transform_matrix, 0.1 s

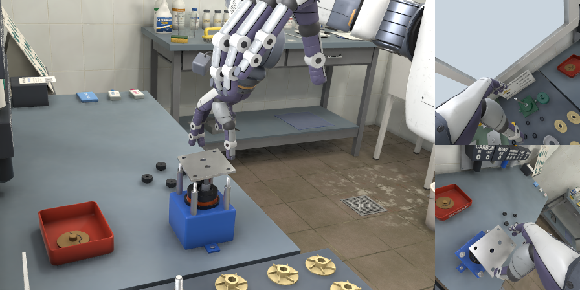R 483 -208 167, -4 15 -99, 23 -96 -15, 94, tips 16 3 124, 24 114 121, 4 109 125, -10 40 66, -21 39 60. L 572 116 391, 0 0 -100, -100 0 0, 96, tips 15 12 123, 21 -106 124, 4 -106 125, -13 -107 122, -28 -104 102. Base. Camera 819 528 505, -39 -84 -38, -92 39 6
right matrix: 0.971 0.235 -0.038 0.483 0.238 -0.960 0.150 -0.208 -0.001 -0.155 -0.988 0.167; gripper: 0.094; thumb: 0.016 0.003 0.124; index: 0.024 0.114 0.121; middle: 0.004 0.109 0.125; ring: -0.010 0.040 0.066; little: -0.021 0.039 0.060
left matrix: 0.000 -1.000 0.000 0.572 -1.000 0.000 -0.001 0.116 0.001 0.000 -1.000 0.391; gripper: 0.096; thumb: 0.015 0.012 0.123; index: 0.021 -0.106 0.124; middle: 0.004 -0.106 0.125; ring: -0.013 -0.107 0.122; little: -0.028 -0.104 0.102
base: 0.000 0.000 0.000

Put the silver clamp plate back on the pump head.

right matrix: 0.901 0.428 -0.066 0.488 0.433 -0.892 0.129 -0.208 -0.004 -0.145 -0.989 0.172; index: 0.024 0.115 0.121
